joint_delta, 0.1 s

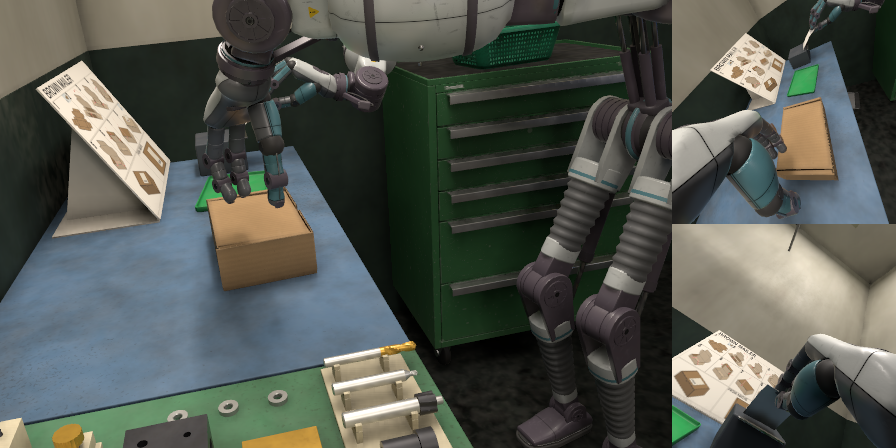R joints 72 77 -101 123 -56 -79 125, 624 -420 994, 87 -21 -44, 43 -9 90, 0, tips 21 48 153, 30 63 155, 6 65 154. L joints 93 37 -76 69 100 -68 -47, 837 182 994, -3 10 -99, -28 95 10, 69, tips 22 -13 153, 29 -102 154, 6 -102 154. Torso joints 515. Base. Camera 1034 920 1243, -36 -85 -38, -91 41 -9

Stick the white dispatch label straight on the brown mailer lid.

R501463520521525481445500t501513496i499491497m500495498 L499498500496501500497501t500500500m500499500 B500500500
